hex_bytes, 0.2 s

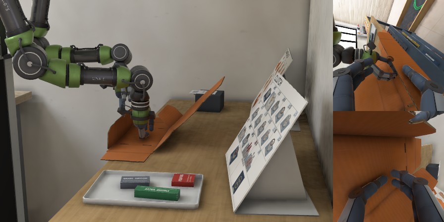R -72 464 1664, 12 70 70, 19 -71 68, 7, tips 0 -11 145, 12 13 147, -12 13 147. L -151 388 1716, 16 49 -86, -19 87 46, 63, tips 0 39 146, 12 -41 147, -12 -41 147. Base. Camera 1367, 0 23 97, 100 1 0

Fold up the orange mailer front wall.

800800800800800800AD18007E27FB8008008008008008008AD8A87E97CF8CB6DD76D8008117FC800800800800800800800800800
